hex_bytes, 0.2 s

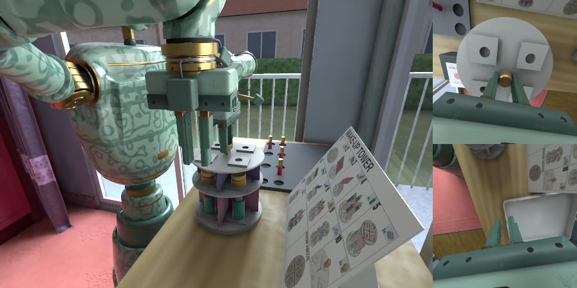R -33 139 306, -1 100 1, 97 1 -25, 17. L 20 247 603, 0 100 0, -40 -1 -92, 27. Base. Camera 469, -1 37 93, 100 4 0

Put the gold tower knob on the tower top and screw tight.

800800800800800800D8E8027FB8018037F8D09C73800800800
